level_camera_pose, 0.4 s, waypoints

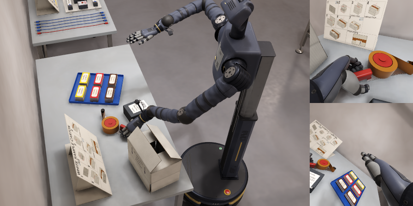R -53 1253 1721, -37 91 -16, -84 -41 -37, 30, tips 56 104 74, 27 144 97, 5 154 102, -18 145 97, -40 123 85. L -153 1619 1367, -52 79 33, 54 0 84, 55, tips 15 -12 125, 21 -82 125, 4 -82 125, -12 -82 121, -28 -84 109. Base. Camera 1648, 1 71 70, 100 -2 0
R487813680463591484416459463030t500500500i500500500m500500500r500500500l500500500 L462905592448579533554500584055t500500500i500500500m500500500r500500500l500500500 B500500500

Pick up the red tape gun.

R487813680463591484416460463029i500499501m499499501r500500501l500499501 L461906592448579532553500585055m500501500
